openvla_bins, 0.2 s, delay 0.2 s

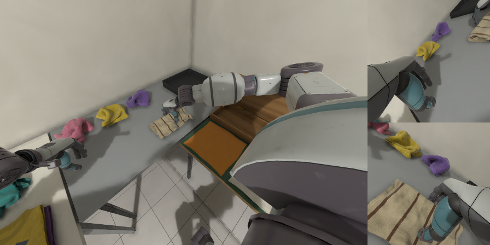R -84 -32 810, 0 67 74, -70 -53 48, 73, tips 23 9 153, 30 104 154, 6 101 154. L -434 159 510, -1 66 75, 25 73 -64, 30, tips 21 -33 153, 30 -83 155, 6 -83 155. Base. Head -45 48. Camera 1407, 0 -67 -74

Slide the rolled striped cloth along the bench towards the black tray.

138 120 136 128 128 128 124 128 128 128 128 128 128 128 128 128 128 128 128 128 128 128 64 128 128 128 128 128 128 128 128 128 128 128 128 128 128
